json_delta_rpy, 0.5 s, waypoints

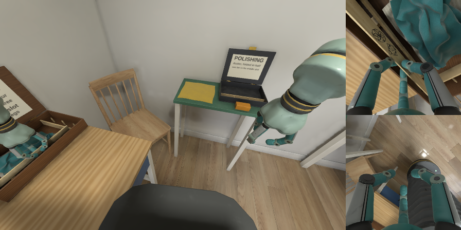R 389 -233 226, 17 0 -98, -98 0 -17, 40, tips 0 -28 147, 24 14 147, -24 14 147. L 340 620 68, 0 5 -100, 29 95 5, 11, tips 0 4 144, 12 -12 148, -17 -9 147. Base. Camera 107 11 551, 73 8 -68, 11 -99 0

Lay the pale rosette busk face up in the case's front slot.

{"right": {"position": {"x": 0.2, "y": -0.2, "z": -0.1}, "grip": 0.29, "thumb": {"thumb_x": 0.0, "thumb_y": -0.5, "thumb_z": -0.1}, "index": {"index_x": 0.9, "index_y": 0.9, "index_z": -0.2}, "middle": {"middle_x": -1.1, "middle_y": 0.4, "middle_z": -0.1}}, "left": {"position": {"x": -0.1, "y": 1.5, "z": -8.8}, "grip": 0.00, "thumb": {"thumb_x": 0.0, "thumb_y": -5.9, "thumb_z": -3.3}, "index": {"index_x": -2.2, "index_y": 5.5, "index_z": -1.6}, "middle": {"middle_x": 2.8, "middle_y": 5.5, "middle_z": -1.9}}, "base": {"forward": 0.1, "left": 0.0, "turn_left": 0.0}}
